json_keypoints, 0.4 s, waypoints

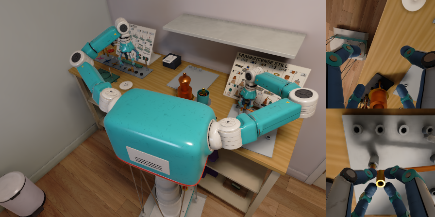R 472 -316 965, 0 0 -100, -76 -65 0, 20, tips 0 -17 123, 16 0 123, 0 16 123, -17 0 123. L 394 382 1177, 0 0 -100, 57 82 0, 80, tips 0 47 123, 47 0 123, 0 -46 123, -47 0 123. Base. Camera -469 -287 1798, 63 35 -70, 41 -91 -8
{"right": {"points": [472.2, -315.2, 1085.0, 487.6, -302.5, 965.0, 457.3, -328.7, 965.1], "thumb": [0.0, -17.0, 122.8], "index": [16.5, 0.0, 123.4], "middle": [0.0, 16.4, 123.3], "ring": [-17.5, 0.0, 123.1]}, "left": {"points": [393.8, 381.5, 1297.0, 422.0, 422.5, 1177.1, 365.0, 341.0, 1177.0], "thumb": [0.0, 46.6, 123.1], "index": [46.8, 0.0, 123.3], "middle": [0.0, -46.4, 123.1], "ring": [-46.6, 0.0, 123.2]}, "base": [0.0, 0.0, 0.000]}

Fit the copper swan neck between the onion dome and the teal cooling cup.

{"right": {"points": [473.0, -315.3, 1085.1, 482.7, -306.7, 965.0, 462.2, -324.6, 965.2], "thumb": [0.0, -10.7, 122.8], "index": [7.7, 0.0, 123.5], "middle": [0.0, 8.8, 123.3], "ring": [-9.9, 0.0, 123.1]}, "left": {"points": [393.7, 381.9, 1297.2, 422.1, 422.7, 1177.1, 365.1, 340.6, 1177.3], "thumb": [0.0, 46.7, 123.1], "index": [47.1, 0.0, 123.3], "middle": [0.0, -46.7, 123.1], "ring": [-46.3, 0.0, 123.2]}, "base": [0.0, -0.1, 0.001]}
